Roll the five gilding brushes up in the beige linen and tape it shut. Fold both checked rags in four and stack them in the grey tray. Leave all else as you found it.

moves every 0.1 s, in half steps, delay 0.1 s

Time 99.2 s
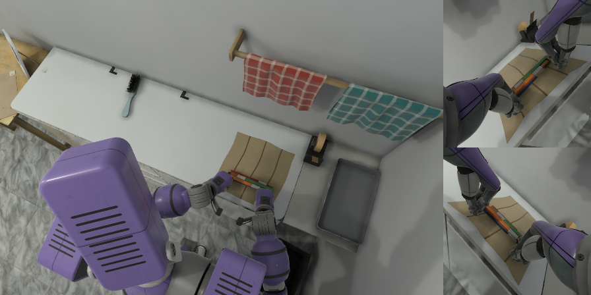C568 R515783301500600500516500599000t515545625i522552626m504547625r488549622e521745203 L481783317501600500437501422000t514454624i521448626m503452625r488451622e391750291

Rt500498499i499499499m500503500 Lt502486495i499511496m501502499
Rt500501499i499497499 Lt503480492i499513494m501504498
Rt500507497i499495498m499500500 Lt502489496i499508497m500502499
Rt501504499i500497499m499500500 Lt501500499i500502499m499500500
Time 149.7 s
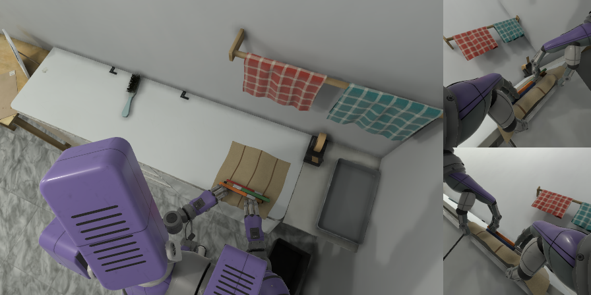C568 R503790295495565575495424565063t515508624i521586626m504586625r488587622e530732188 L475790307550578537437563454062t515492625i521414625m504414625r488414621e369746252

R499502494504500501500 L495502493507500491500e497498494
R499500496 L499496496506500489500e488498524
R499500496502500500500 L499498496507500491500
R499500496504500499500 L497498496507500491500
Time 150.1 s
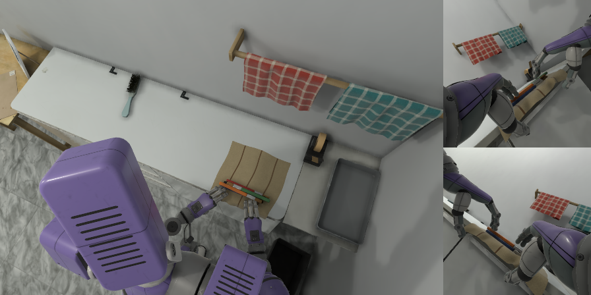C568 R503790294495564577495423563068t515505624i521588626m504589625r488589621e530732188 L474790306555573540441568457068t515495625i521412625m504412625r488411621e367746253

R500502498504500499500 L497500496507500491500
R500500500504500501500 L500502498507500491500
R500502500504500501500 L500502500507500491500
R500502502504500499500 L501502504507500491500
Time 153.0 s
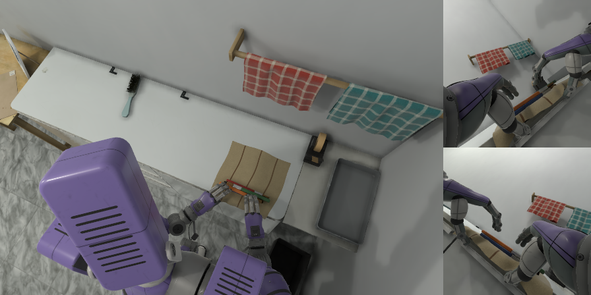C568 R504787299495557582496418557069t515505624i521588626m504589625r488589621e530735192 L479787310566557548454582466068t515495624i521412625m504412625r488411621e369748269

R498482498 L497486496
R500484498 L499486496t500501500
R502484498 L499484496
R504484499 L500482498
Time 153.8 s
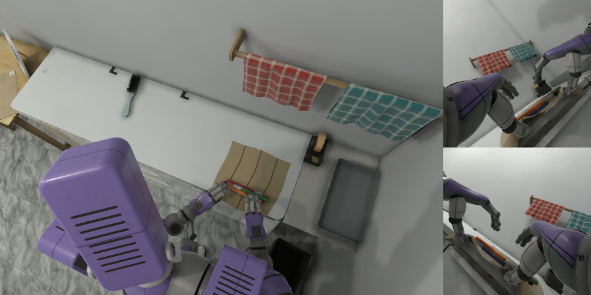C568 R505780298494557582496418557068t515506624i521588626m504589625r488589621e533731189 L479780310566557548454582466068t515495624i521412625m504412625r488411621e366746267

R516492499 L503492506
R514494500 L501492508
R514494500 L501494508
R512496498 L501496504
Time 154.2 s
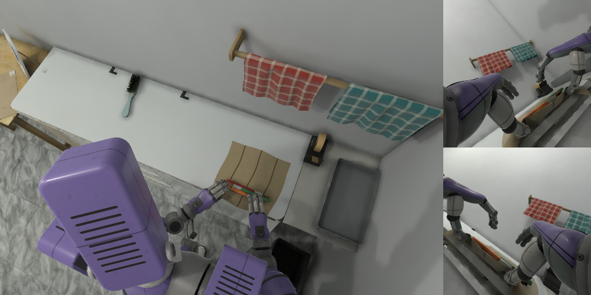C568 R508779298494557582495418557068t515506624i521588626m504589625r488589621e534729189 L479779311566557548454582466068t515495624i521412625m504412625r488411621e366746267

R510498498 L503498504
R506500499
hold
hold
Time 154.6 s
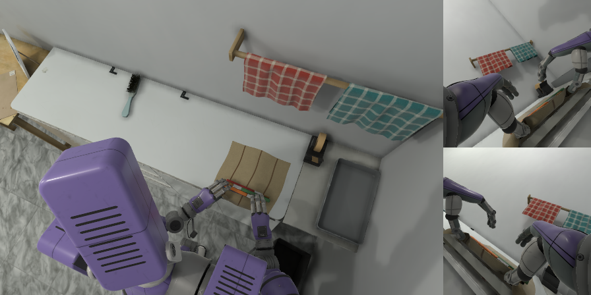C568 R510778298494557582496418557068t515506624i521588626m504589625r488589621e536728189 L479778312566557548454582467068t515495624i521412625m504412625r488411621e367747267

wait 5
L500498500e498500502
Le497498517
R500500500498500500500t500505500i500497500m500496500r500496500 L500502500498498502500t500496500i500504500m500504500r500504500e496498521
R502504502494500501500t500510500i500492499m500490500r500490500 L499504504497498505500t500491500i500510500m500510500r500510500
R505506503492502499500t500512500i500489500m500488500r500488500 L501506504495498507500t500488500i500512500m500512500r500512500
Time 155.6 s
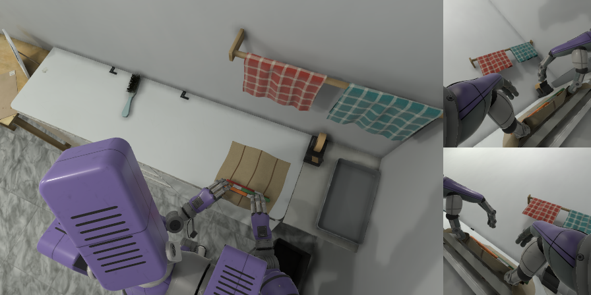C568 R510778298494558581496419558063t515508624i521587626m504586625r488587621e536728189 L479779312565559548453581465064t515493624i521414625m504414625r488414621e366746270

R503506504489502498500t500511500i500488500m500488500r500488500 L501506504493496509500t500489500i500512500m500512500r500512500
R502506502488500500500t500510500i500488500m500489500r500489500 L500506502493496509500t500490500i500511500m500511500r500511500
R502506502490500500500t500501500i500499500m499500500r500495500 L500506502493498509500t500491500i500505500m500505500r500505500
R502506502490502500500t501511498i500494499m500497499r500496500 L500506502493498509500t500497500i500504500m500504500r500504500
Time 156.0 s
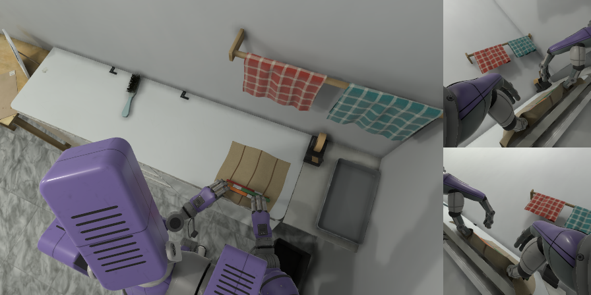C568 R510780298495564577496423564038t515520624i521573625m504573625r488573622e535728188 L479780312561564547449577461038t515481625i521428625m504428625r488427621e367747265

R503506504488502500500t500501500i500497500m500497500 L499504504493496507500t500497500
R502504502490502500500t500503500 L499504504493496507500t501497499i500504499m500503499r500507500
R502504502490502500500t500502500i500498500m500500501r500497500 L498504502493498509500t500499500i500501500m500501500r500504500
R502504502490500500500t501518496i500490498m500496499r500496500 L500502502493498509500t500499500r500499500e507502484
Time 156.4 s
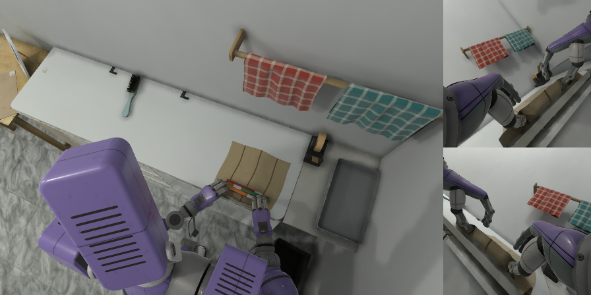C568 R511781299497570571497429570029t516525624i521569625m504569625r488569621e532729185 L479781313555571544445571455027t515475624i521433625m504432625r488434621e370748258

R502504502490500500500t499499500i501500500m500500501r499500500 L500502502493498507500
R502504502490502500500t499495501i500502500m500499500r500499500e472510489 L501504504493498507500i500499500
R502504502487502498500i500505501r500502500 L501504504493498509500
R503502504489500498500 L498504502493498509500
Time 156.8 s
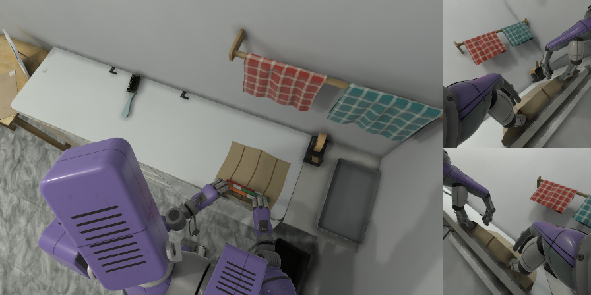C568 R512783299497576565497435576026t515527624i521567625m504568625r488567622e525731183 L479782313550576541441565451028t515475624i521432625m504432625r488431621e370748261

R500502502490500500500 L498504502493498509500
R502502500490502500500e413532491 L500502502495498507500
Re440520494 L500502502497498505500
hold
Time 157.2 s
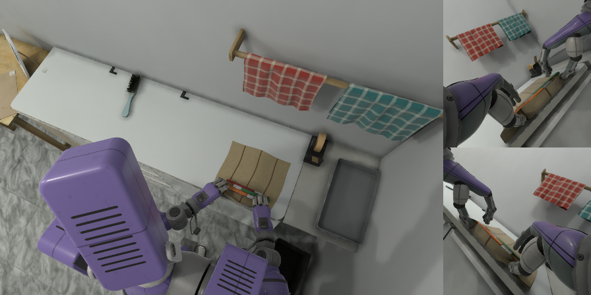C568 R512783299498581559497441581028t515525624i521568625m504568625r488568622e511737181 L478783314545581538439559448028t515475624i521432625m504432625r488431621e369748266

hold
L500500500
hold
hold
hold
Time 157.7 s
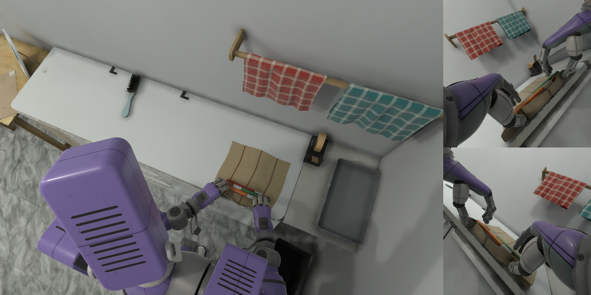C568 R512783299498581559497441581028t515525624i521568625m504568625r488568622e511737181 L478783314544581538438558447028t515475624i521432625m504432625r488431621e369748266

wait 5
R500502500t500503500i500498500m500498500r500497500 L500502500t500497500i500502500m500503500r500503500
R500504498t500505500i500496500m500495500r500495500 L500504498t500495500i500504500m500505500r500505500
R500504498i500495500r500495500 L500504498t500495500i500504500m500505500
R500504498t500504500i500495500m500495500r500495500 L500504498t500495500i500505500m500505500r500505500
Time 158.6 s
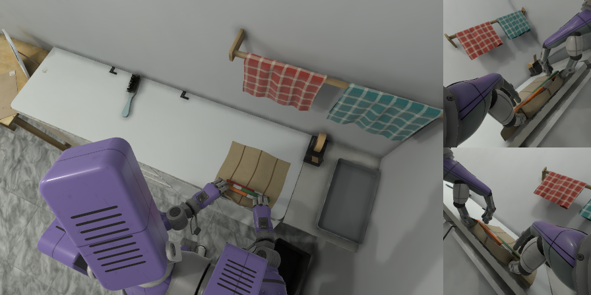C568 R512784299498581559497441581022t515529624i521566625m504565625r488565622e512736181 L478784314544581538438558447022t515471624i521434625m504436626r488435622e369748265

R500504498t500504500i500495500m500495500r500495500 L499504496t500496500i500505500m500505500r500505500
R500506498i500495500m500495500r500495500 L497504496t500496500i500505500m500505500r500505500
R500506498t500504500i500495500m500495500r500495500 L498504498t500496500i500505500m500506500r500505500
R500504498t500504500i500495500m500495500r500495500 L500504498t500496500i500505500m500506500r500505500
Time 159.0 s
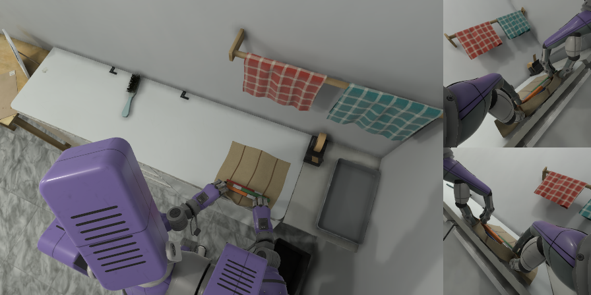C568 R512785298498581559497441581012t515533624i521560625m504560625r488560622e514736181 L478785313544581538439558447012t515467624i521439625m504441626r488440622e369748264

Rt500504500i500495500m500495500r500495500 Lt500495500i500505500m500506500r500505500
Rt500504500i500495500m500499500r500495500 L500502500t500495500i500505500m500506500r499500500
Rt500504500i500495500r500495500 Lt500495500i500505500m500506500r500499500
Rt500504500i500494499m500501499r500495500 Lt500495500i500506500m500505500
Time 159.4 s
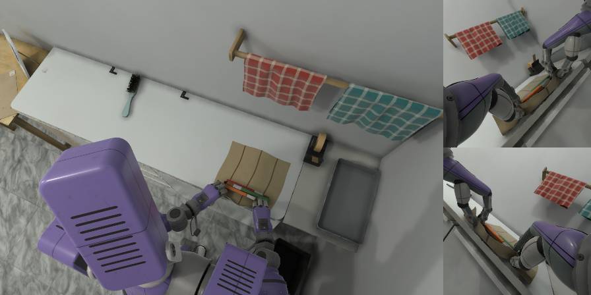C568 R512785298498581559497441581003t515537624i521554626m504556626r488553622e515735181 L478785313544581538438559447000t515462625i521445626m504448626r487444622e369748264

Rt500504500i500494499r500495500 Lt500494500i500506499
Rt500505500 Lt500493499i500506498m500503499
Rt500507499 Lt500494498i500503499r500501500
Rt500508499 Lt500490496i499506498m500505497
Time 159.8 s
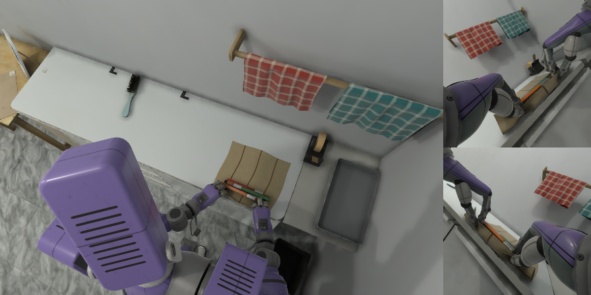C568 R512785298498581559497441581000t515539625i522551626m504557625r488547622e515735181 L478785313544581538438558447000t515460626i521449626m504451627r488443622e369748264

Rt501506498 Lt501484494i499509496m500506496r500502499
Rt501511496i499492497m500498499 Lt501482493i499511496m500507496r500502499
Rt502517494i498488496m500496499
Rt502518494
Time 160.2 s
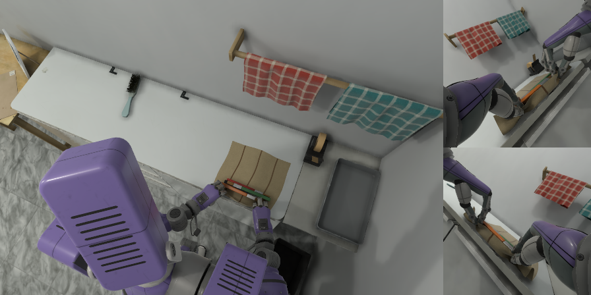C568 R512785298498581559497441581000t514540625i522551626m504557625r488547622e515735181 L478785313544581538438558447000t515460625i522449626m503452626r488444621e369748264

Ri498488495 Lm502506497
Rt503515494i499489496
Rt503512496i500491497m500499500
Rt503510496i500492497m500501500
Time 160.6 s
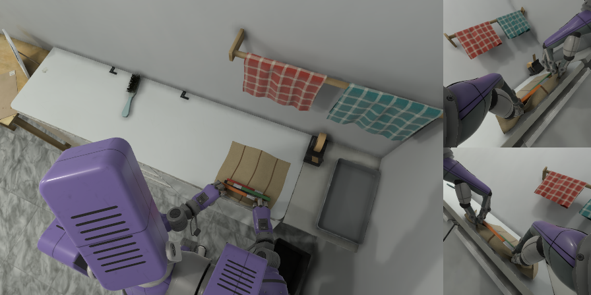C568 R512785298498581559497441581000t513541625i521551626m504554624r488547622e515735181 L478785313544581538438559447000t515459625i522451625m504451626r488445621e369748264

hold
Rm501500500
Rm500499500
Rt503512497
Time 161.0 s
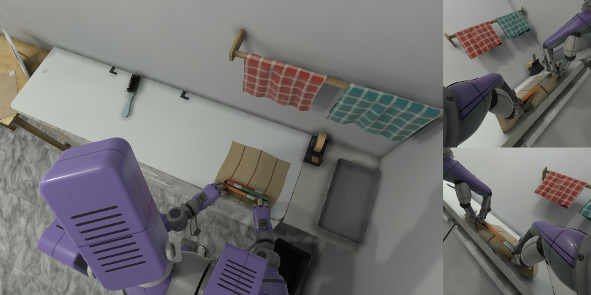C568 R512785298498581559497441581000t513540625i522549625m504555624r488547622e515735181 L478785313544581538438558447000t515459625i522451625m504451626r488445621e369748264

hold
R496496503 L500498500
R497492505496500501500e417528502 L500494502497500505500
R500490502488500500500e374538512 L501490504493498509500
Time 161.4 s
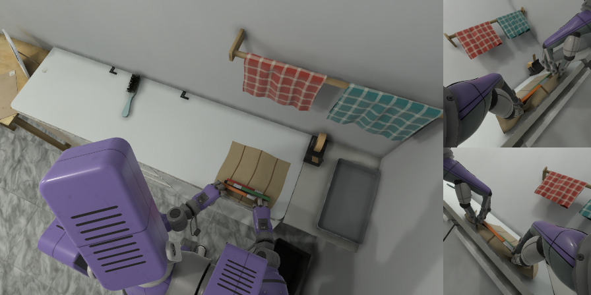C568 R512785298498581558497442581000t513540625i522549625m504554624r488547622e507738181 L478785313544582538438558447000t515459625i522451625m504451626r488445621e369748266

R500488500482502499500t503513496i498493497e388532521 L501486504490498512500
R502486502480504499500i498492497e431522526 L503484504486498515500
R505486505480506499500t504514495e462518527 L503486504484498515500
R505488507480506499500t504515495i499491497e480516528 L505488505486496515500
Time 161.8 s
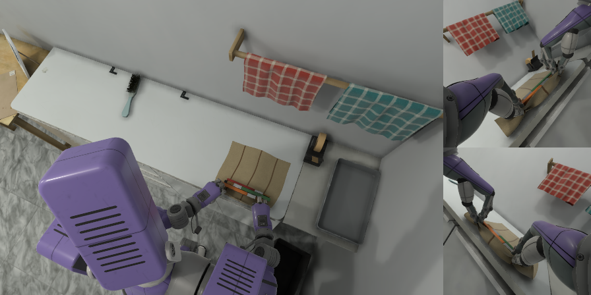C568 R512782298499588547499453588000t512541625i521549625m504555624r488547622e490743186 L478782314535588531434547441000t515459625i522451625m504451626r488445621e370748274

R505490507480504501500m500499499e495516527 L505490507487496517500
R504490510478504502500e507516529 L506490509486496515500
R506490511480504499500e517516529 L504492510486496515500
R506490511480504499500t504515495e524516530 L506492511486496515500
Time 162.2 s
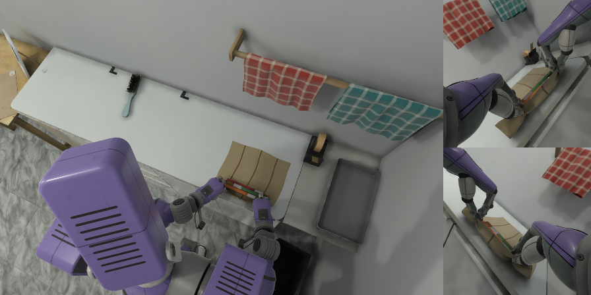C568 R513780300500595533502467595000t512542625i522550626m504555624r488547622e491747192 L479780315524594522432533435000t515459625i522451625m504451626r488445621e376749281

R504492513480506501500i498490496m500498500e532516533 L506492513486496515500
R506494513480506501500e539514536 L506494513486494515500
R506496513480504501500t504516494i498489495e535512539 L506498511484496515500
R506496513480504501500i499488495e526514544 L506498511484496515500
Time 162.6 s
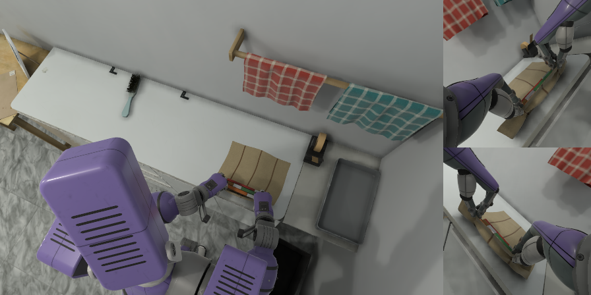C568 R514779302501598518507482598000t512542625i521551626m504555625r488547622e498750200 L480779317513598512431518430000t515459625i522451625m504451626r488445621e383750286

R504498511480502501500e516514548 L506498511486496515500
R504502511480502501500e512512549 L504500511486496515500
R504502511480504501500 L506500511484496515500
R504502511478504502500 L506502511484496515500
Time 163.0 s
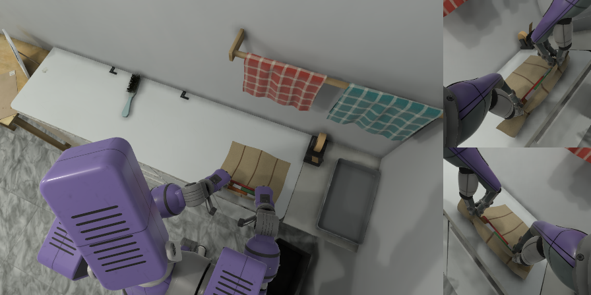C568 R515779304500600502509498600000t513543624i523551626m504555625r488547622e501753211 L480779319502600501432502427000t515459625i522451625m504451627r488445621e391750290

R504502513478504504500e523506551 L506504511484496513500
R504502513480504503500e536500544 L506504511484496513500
R504504513480504501500e540498544 L506504513484496515500
R506506511480502501500 L506504513486496513500
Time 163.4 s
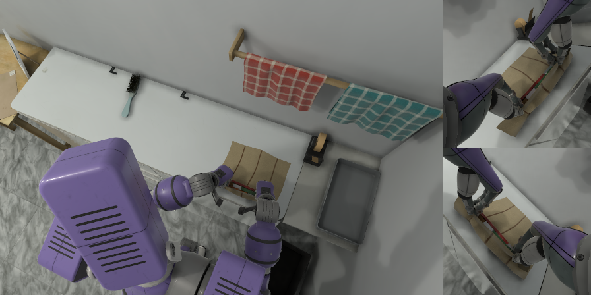C568 R516779306497599488512512599000t513543624i523551626m504555625r488547622e506753219 L481780320493599490434488425000t515459625i522451625m504451627r488445621e397750293

R506506513480502501500 L506504511486496513500
R504506513482504503500 L506506511486496513500e526486530
R504506510486504502500 L506506509490498510500e516484534
R501502506490502502500 L501502506493498507500e510488521
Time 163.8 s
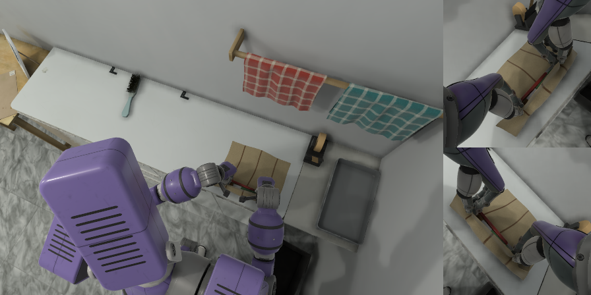C568 R517781308495596473515528595000t513543624i523551626m504555625r488547622e510753230 L482781323483596478439472426000t515459625i522451625m504451627r488445621e405747300

R500500502 L500500502
L500500500500500500500
hold
hold
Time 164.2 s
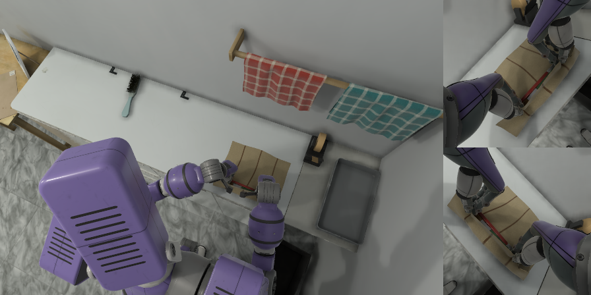C568 R517781309495595470515531594000t513543624i523551626m504555625r488547622e510753232 L482781323481595476440469426000t515459625i522451625m504450627r488445621e406747301

hold
hold
hold
hold
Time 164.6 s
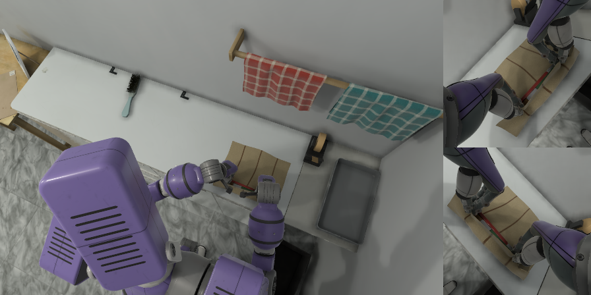C568 R517781309495595470515531594000t513543624i523551626m504555625r488547622e510753231 L482781323481595476440469426000t515459625i522451625m504450627r488445621e406747301

hold
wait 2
R501500504498498500500 L501500504
R503502506 L503500508498502502500
R504502510496496499500 L506500509496504503500e509492517
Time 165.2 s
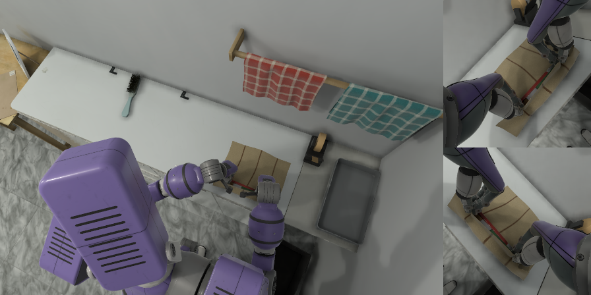C568 R517781309495595469514531594000t513543624i523551626m504555625r488547622e510753232 L482781323481595476440469426000t515459625i522451625m504450627r488445621e406747301

R506500511494496499500 L506502511496504503500e508488523
R506500511494496501500 L506502513497504505500e508486525
R504500511494494501500 L506500513495504505500e510484525
R506500511494496501500 L506500511494504503500e508484523
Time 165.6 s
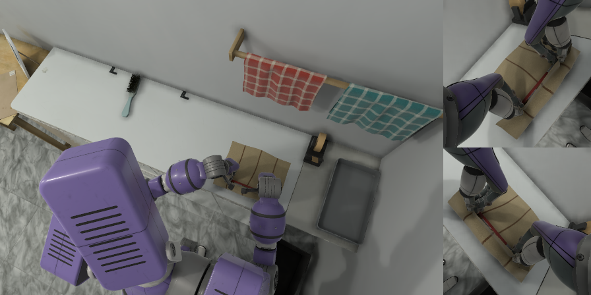C568 R518781311496594465511535593000t512543624i523551626m504555625r488547622e512752237 L484781326477594474439465429000t515459625i522451625m504450627r488445621e408743307

R506500513494496501500 L506500513494504503500e508484523
R504502513494498501500 L506502513497502505500e510486523
R504500513494498499500 L506502513497502505500e512486520
R506502511494498499500 L506502513494502503500e511488514
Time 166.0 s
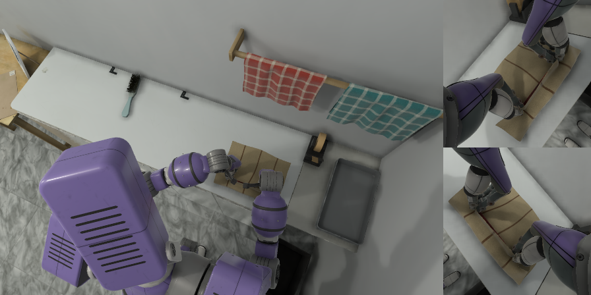C568 R519781314496592461509539591000t512543624i523551626m504555625r488547622e513751241 L485781328474592471438461432000t515459625i522451625m504450627r488445621e410741311

R506502513496498501500 L506500513494502503500
R504502511496498501500 L504502510
R503500508e514492510 L503502506498500502500
R503500504498500500500e514494502
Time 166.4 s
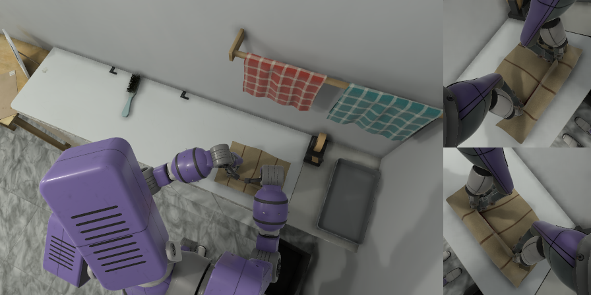C568 R520782316497590457507543590000t512543624i523551626m504555625r488547622e514750245 L486782331471590469438457434000t515459625i522451625m504450627r488445621e412739313

hold
hold
hold
R500500502 L501500504
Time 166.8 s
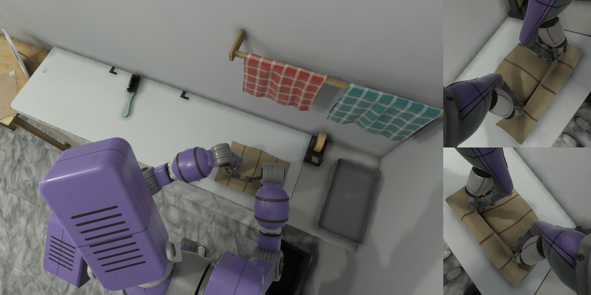C568 R520782317497590456507544590000t512543624i523551626m504555625r488547622e516749246 L486782331470590468439457434000t515459625i522451625m504450627r488445621e413738313

R503500504502500500500 L501500508
R503500508 L504500511
R506502509 L504500513502502500500
R506502513502500500500 L504500513502502498500
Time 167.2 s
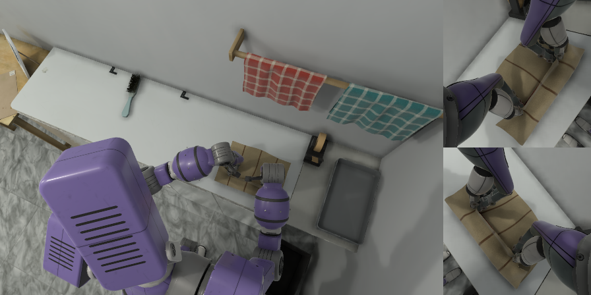C568 R521782318497590457508543590000t512543624i523551626m504555625r488547622e516749246 L487782332470590468439457434000t515459625i522451625m504450627r488445621e414738314

R504502513 L504502513502500498500
R504500511502500500500 L504502513
R506500511504500499500 L506502513502500500500
R506502511 L506502513502500498500
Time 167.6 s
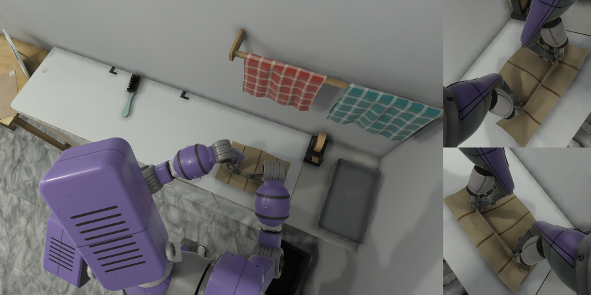C568 R522782321497591458508542591000t512543624i523551626m504555625r488547622e517748248 L488782336471591469438458434000t515459625i522451625m504450627r488445621e415737315

R506502511502502500500 L504504513502500498500
R504504513 L504504513
R506506513504500499500 L504504513502500500500
R506506511 L506506511504500497500
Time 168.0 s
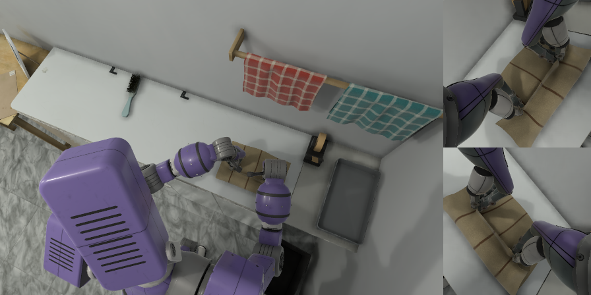C568 R523783323497592460508540591000t512543624i523551626m504555625r488547622e517747250 L489783339472591470438459433000t515459625i522451625m504450627r488445621e416736315

R506508509 L506508509
R504510511502500502500 L504510510502500498500
R504510510504500501500 L504510510
R505508507 L503508508
